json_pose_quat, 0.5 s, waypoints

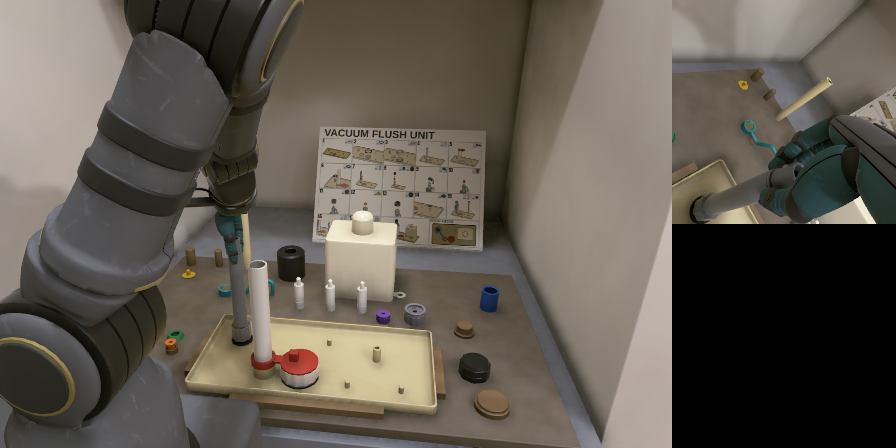R 435 13 193, -1 -1 -100, 96 29 -1, 15, tips 12 26 104, 19 53 105, 4 55 105. Base. Camera -222 -237 541, 91 12 -40, 13 -99 0
{"arm": {"position": [0.435, 0.013, 0.193], "rotation": [0.002, 0.594, 0.804, -0.008], "gripper": 0.015, "thumb": [0.012, 0.026, 0.104], "index": [0.019, 0.053, 0.105], "middle": [0.004, 0.055, 0.105]}, "base": [0.000, 0.000, 0.000]}

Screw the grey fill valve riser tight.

{"arm": {"position": [0.438, 0.015, 0.193], "rotation": [0.002, 0.961, 0.275, 0.001], "gripper": 0.001, "thumb": [0.014, 0.037, 0.101], "index": [0.017, 0.046, 0.103], "middle": [0.004, 0.051, 0.103]}}
